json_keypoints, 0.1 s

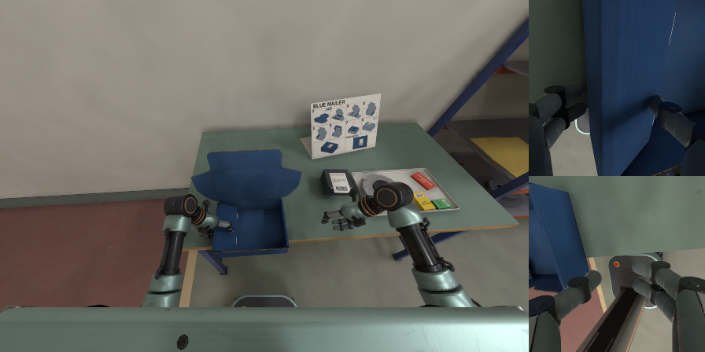R 391 -242 936, 7 42 -91, -8 -90 -42, 32, tips 0 -25 145, 12 24 147, -12 24 146. L 388 170 855, 2 -33 -94, 5 -94 33, 65, tips 0 41 145, 12 -41 146, -12 -41 146. Base. Head 0 52. Camera 128 -1 1544, 62 0 -78, 0 -100 0
{"right": {"points": [382.8, -291.7, 1044.5, 393.2, -218.3, 946.7, 389.3, -265.1, 924.9], "thumb": [0.0, -24.9, 145.4], "index": [11.5, 23.6, 146.7], "middle": [-11.5, 24.4, 146.5]}, "left": {"points": [385.8, 209.3, 968.4, 390.0, 129.7, 869.2, 385.5, 209.7, 841.1], "thumb": [0.0, 41.1, 145.2], "index": [11.5, -41.1, 146.2], "middle": [-11.5, -40.6, 146.5]}, "base": [0.0, 0.0, 0.000], "head": [0.000, 0.900]}

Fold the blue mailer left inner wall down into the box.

{"right": {"points": [382.9, -291.5, 1044.4, 393.3, -218.1, 946.6, 389.4, -265.0, 924.7], "thumb": [0.0, -25.0, 145.3], "index": [11.5, 23.7, 146.6], "middle": [-11.5, 24.0, 146.3]}, "left": {"points": [378.9, 232.0, 966.8, 385.5, 153.3, 867.3, 378.5, 232.1, 839.7], "thumb": [0.0, 40.2, 146.2], "index": [11.5, -41.4, 146.2], "middle": [-11.5, -40.9, 146.5]}, "base": [0.1, -10.0, -0.026], "head": [-0.002, 0.899]}
